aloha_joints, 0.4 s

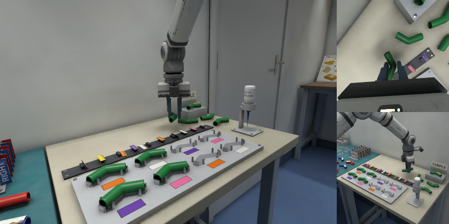R joints 3 52 80 0 46 21, 705 -32 56, 3 0 -100, -41 -91 -1, 23. Torso joints 510. Camera 113 238 235, 89 -37 -25, -39 -92 -4
[0.050, 0.905, 1.395, -0.002, 0.811, 0.374, 0.21, 0.510]

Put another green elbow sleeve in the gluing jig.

[0.032, 0.752, 1.722, -0.005, 0.670, -0.392, 0.20, 0.510]
